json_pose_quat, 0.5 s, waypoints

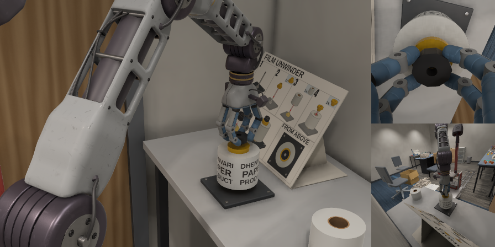R 817 354 161, 0 0 -100, -97 -22 0, 24, tips 19 -22 145, 18 18 145, -18 19 145, -18 -21 146. Base. Camera 252 -612 691, 36 84 -41, 92 -40 0
{"arm": {"position": [0.817, 0.354, 0.161], "rotation": [0.002, 0.782, -0.623, 0.000], "gripper": 0.024, "thumb": [0.019, -0.022, 0.145], "index": [0.018, 0.018, 0.145], "middle": [-0.018, 0.019, 0.145], "ring": [-0.018, -0.021, 0.146]}, "base": [0.000, 0.000, 0.000]}

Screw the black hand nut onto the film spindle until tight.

{"arm": {"position": [0.817, 0.357, 0.159], "rotation": [0.000, 0.316, -0.949, 0.000], "gripper": 0.009, "thumb": [0.018, -0.008, 0.139], "index": [0.018, -0.008, 0.133], "middle": [-0.018, -0.009, 0.132], "ring": [-0.018, 0.011, 0.130]}}
